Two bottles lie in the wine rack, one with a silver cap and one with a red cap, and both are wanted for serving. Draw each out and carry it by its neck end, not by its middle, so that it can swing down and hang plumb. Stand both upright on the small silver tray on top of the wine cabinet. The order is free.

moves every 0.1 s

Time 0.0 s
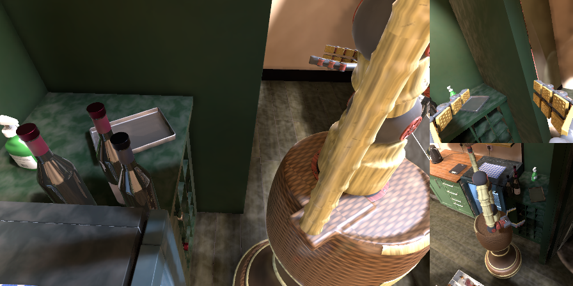C545 R569588423417507556555528578132e590488360

R501499499500500500497
R499501500
R496504500500499499488
R490511502499496496500
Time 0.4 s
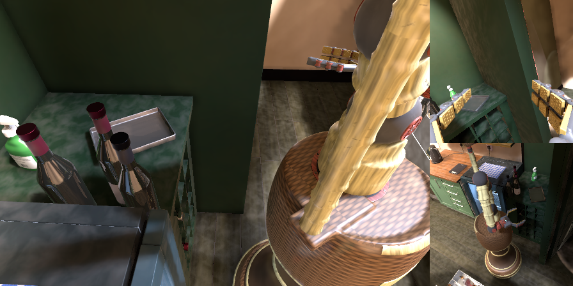C545 R568589423417508555555527579124e591489361

R483518504499494494480
R476527506498493492500
R471535506498492490480
R467541505498490489500
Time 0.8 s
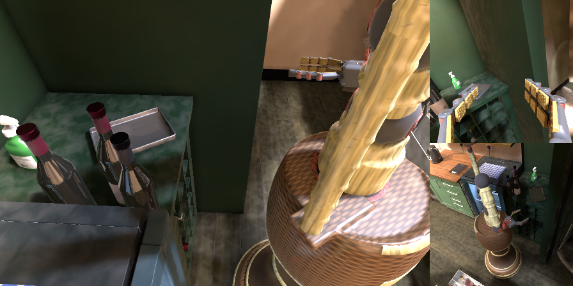C545 R558601426413519545549523584101e592491365

R466543504498490489475
R467545503498490489500
R468546500498491489477
R469547497498492489500
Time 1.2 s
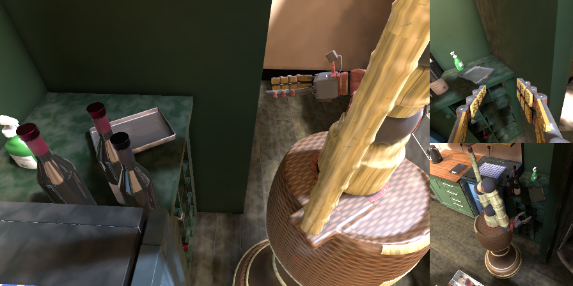C545 R544620428411533531539519590067e594497377

R470547495498492489486
R471548494498492490500
R472548493498493491489
R473549491498494491500
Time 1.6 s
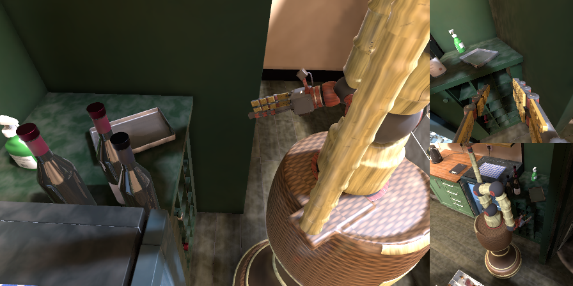C545 R531640426413544521531518593052e590506390

R474549490499494491496
R475549489499494492500
R476549488499494493500
R477549487499494493500
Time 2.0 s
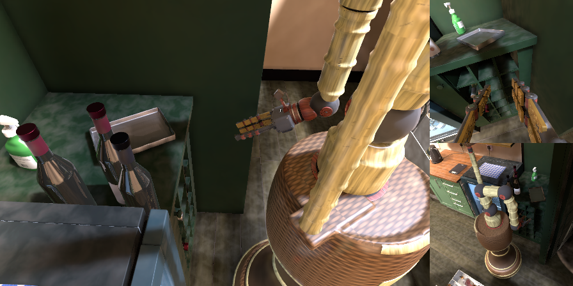C545 R521660422416553512524517596050e581518401

R477549486499495493500
R478550485499495493500
R479550484499495494500
R480549484500496495500e464540523
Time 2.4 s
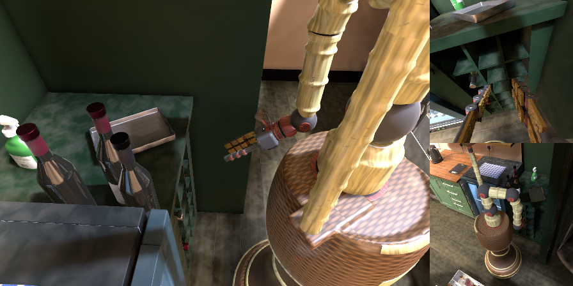C545 R511681416420560504518517597050e570533408

R481548483500496495500
R482549483499497495500
R483549483500497495500
R484550481500497495500
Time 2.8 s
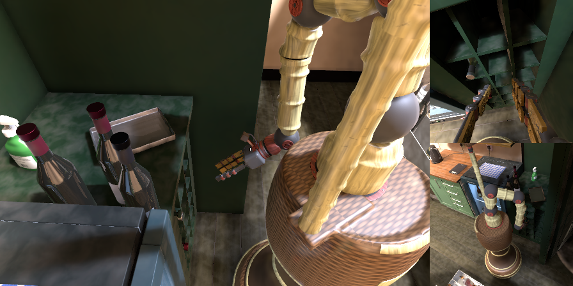C545 R503701409424565500514516598050e556550413

R484550481500497496500
R484550481499497496500
R484550481499497496500
R485550480500497496500
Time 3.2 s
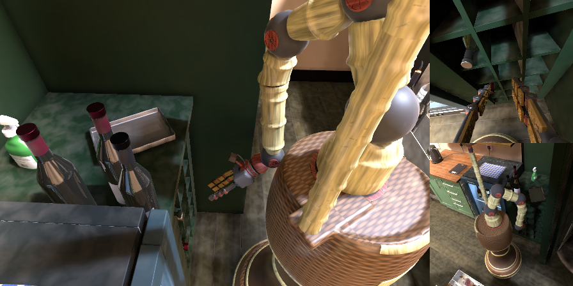C545 R496722402427569495510517598050e544568411

R487550480500498497500
R488550480500498497500
R488550480
R488550479500499498500
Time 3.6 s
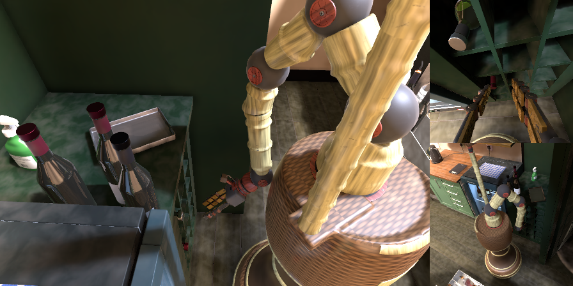C545 R490743393430571493508517598050e534587406

R490551478500499498500
R490551479500499498500
R491551479500499498500
R492550479
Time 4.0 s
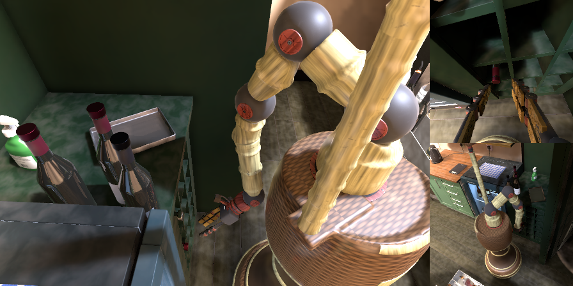C545 R486761386431572491506518598050e527607397

R493549479
R494545481501500499500
R495537484
R496527488
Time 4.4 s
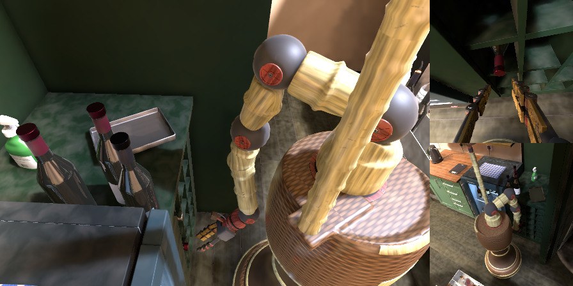C545 R482781377432573491506517598050e524625387

R498517492e504519488
R499509496500500500500
hold
hold
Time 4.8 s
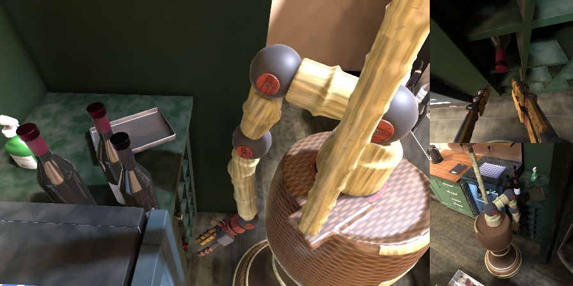C545 R482785376432573491506517598050e525631384

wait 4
R501498500
R501497500
hold
hold
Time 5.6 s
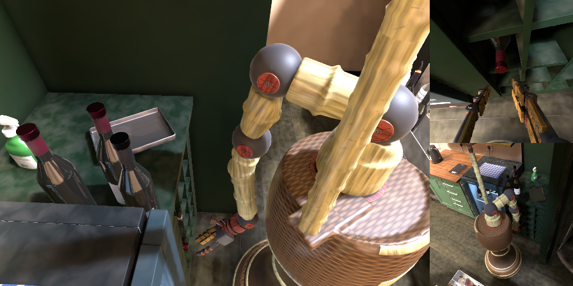C545 R482785376432573491506517598050e525630384

hold
R497499500
R493500500
R486501501
R480502501
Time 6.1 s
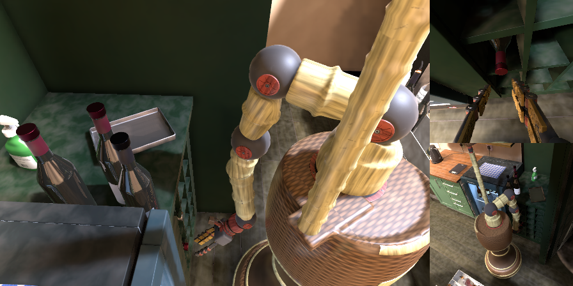C545 R479786376432573491506517598050e524631383

R474502501
R475503501
R476503501
R477503501
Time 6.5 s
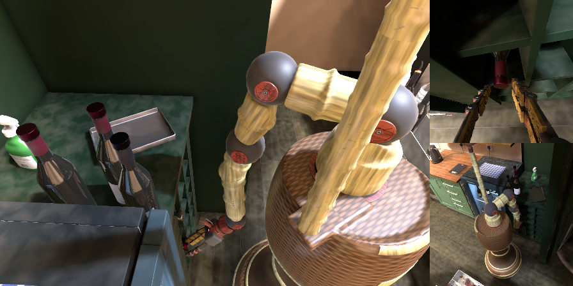C545 R469788376432573491506517598050e520632381

R482501500
R489500500
R496499500
hold
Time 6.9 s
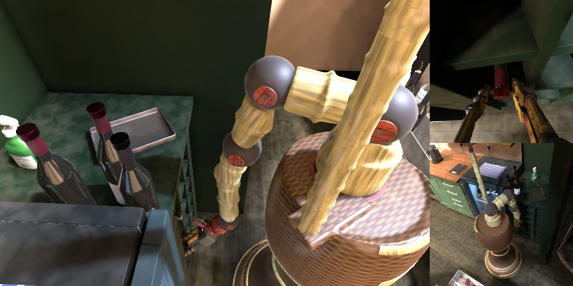C545 R463788376432573491506517598050e518634380

hold
R501498500500500500460
R500498500500500500460
R500498500500500500460
hold
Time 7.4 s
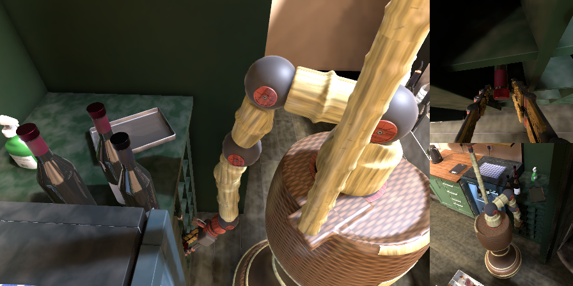C545 R463788376432573491506517598044e518633380

R501498500500500500460
R501498500500500500460
hold
hold
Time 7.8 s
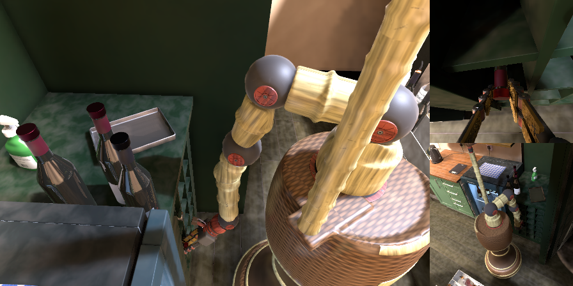C545 R463788376433573491506517598032e518633380

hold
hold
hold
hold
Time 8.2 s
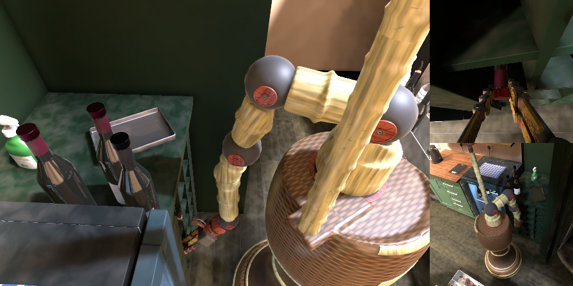C545 R463788376433573491506517598031e518633380

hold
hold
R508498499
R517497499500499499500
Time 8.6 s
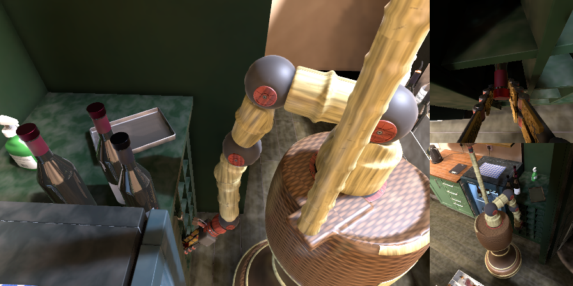C545 R465788376433573491506517598031e518633380

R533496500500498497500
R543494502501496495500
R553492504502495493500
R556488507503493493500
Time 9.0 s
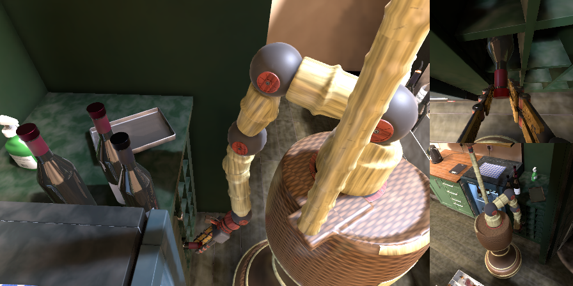C545 R482786378439578489501515599033e522629386

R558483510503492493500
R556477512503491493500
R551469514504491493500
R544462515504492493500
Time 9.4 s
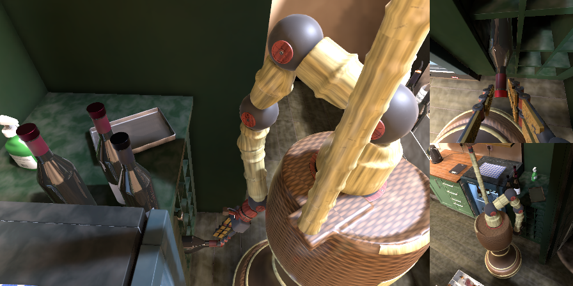C545 R502778382447584486492511599033e530617399

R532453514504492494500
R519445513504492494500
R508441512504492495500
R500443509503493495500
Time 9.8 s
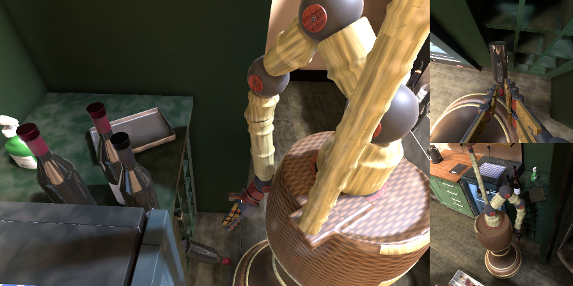C545 R512755388456589486481506598012e535593406

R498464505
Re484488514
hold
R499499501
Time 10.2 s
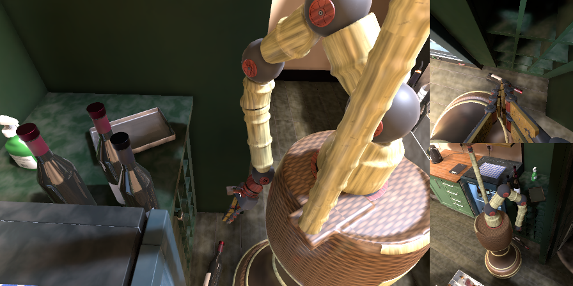C545 R511749389458590486479506598000e530584409

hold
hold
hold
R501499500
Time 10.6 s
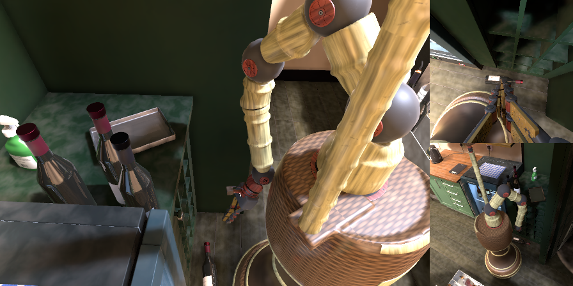C545 R511749389458590486479506598000e531584409

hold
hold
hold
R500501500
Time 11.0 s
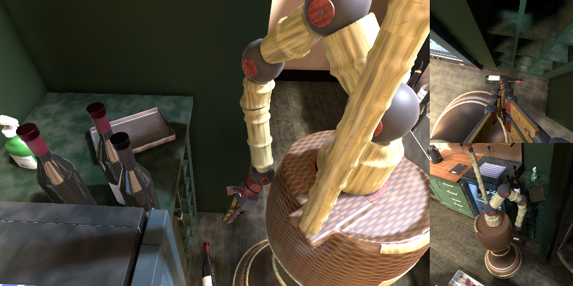C545 R511749389458590486479506598000e531584409

R500505500e499507500
R501510500e499512500
R501514499e499516501
R501519500e499521501
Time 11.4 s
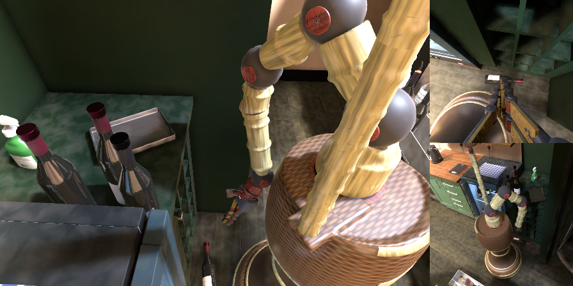C545 R511754389458590486479506598000e530588409

R501523500e499525500
R501525500e499527500
R501523499e499525500
R500521500e499523500
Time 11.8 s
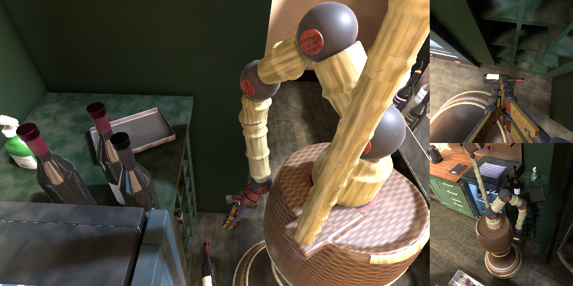C545 R511765389458590486479506598000e530599409

R501520500e499522500
R501521500e499523501
R501520499e499522500
R501519500e499521500
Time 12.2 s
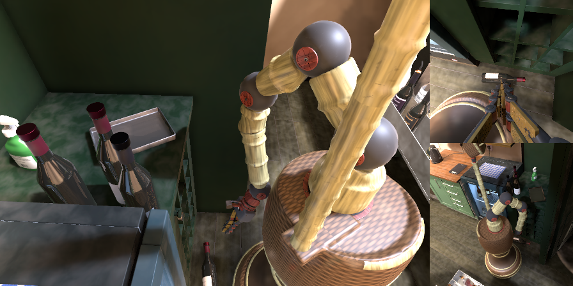C545 R511774389458590486479506598000e530608409

R500518500e499520500
R501518500e499520500
R501517500e499519500
R501515500e500518500
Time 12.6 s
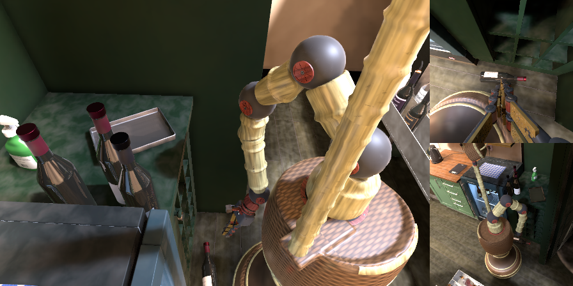C545 R511782389458590486479506598000e530615409

R500515500e499517500
R500514500e499517500
R500515500e499516500
R501514500e500516500
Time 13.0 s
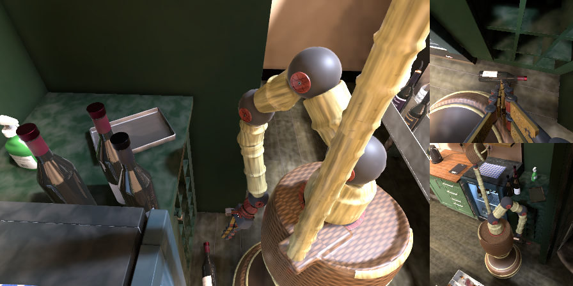C545 R511787389458590486479506598000e530622409

R501512499e500515500
R501510500e499513500
R500510500e499512500
R501510500e499513500
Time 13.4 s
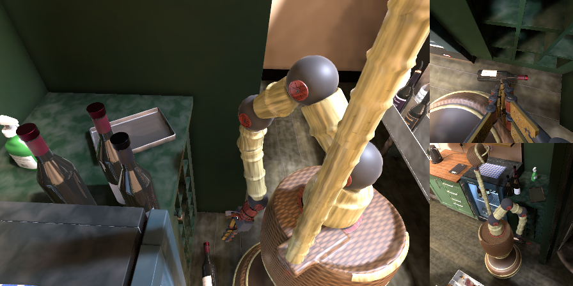C545 R511793389458590486479506598000e531627409

R501510499e499512500
R500509500e499512500
R500509500e499512500
R500509500e499511500
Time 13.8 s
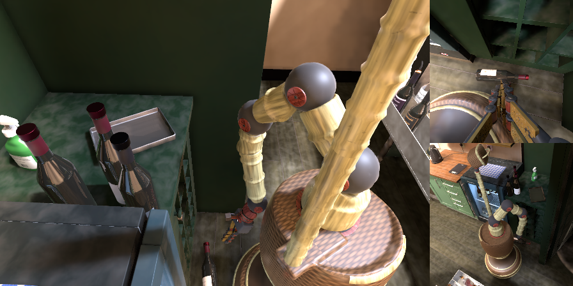C545 R511797389458590486479506598000e530631409

R501509500e500511500
R501508500e500511500
R501506500e499509501
R501505500e499508501
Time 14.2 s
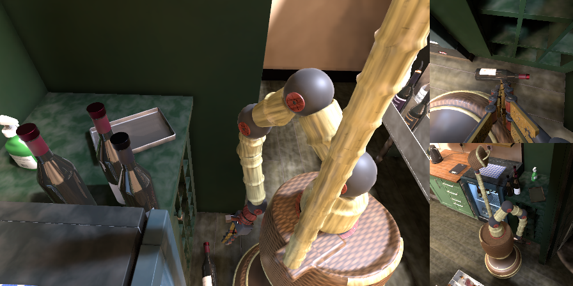C545 R511801389458590486479506598000e531635409

R500505500e499507500
R500506500e499509500
R500507499e499509500
R501507500e500509500
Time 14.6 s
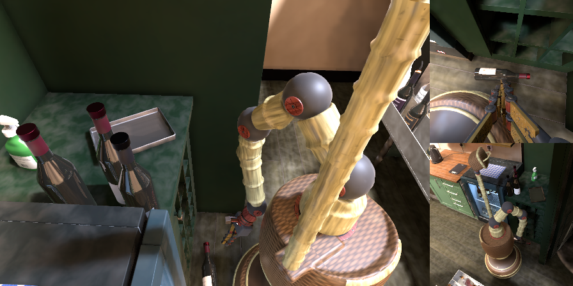C545 R511804389458590486479506598000e530638409

R501506500e500509500
R500505500e499507500
R500505500e499507500
R500505500e499507500
